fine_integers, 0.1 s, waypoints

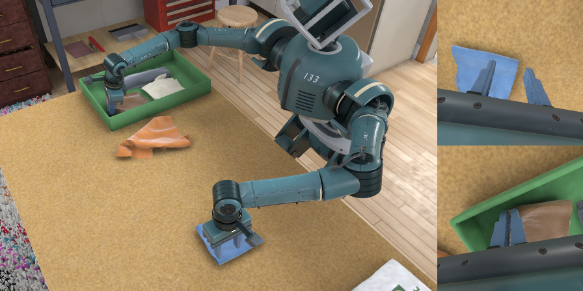R 600 -444 44, 19 -16 -97, -12 -98 14, 4. L 553 304 91, -3 0 -100, 100 0 -3, 46. Base. Camera 871 787 999, -37 -62 -69, -86 51 1
59988,-44450,4376,29744,-1590,2934,441,55253,30435,9112,-22058,-22035,396,4600,0,0,0

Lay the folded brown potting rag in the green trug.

59575,-43362,4042,29497,176,2966,341,55277,30456,9141,-22099,-21992,387,4600,-36,-3,-2
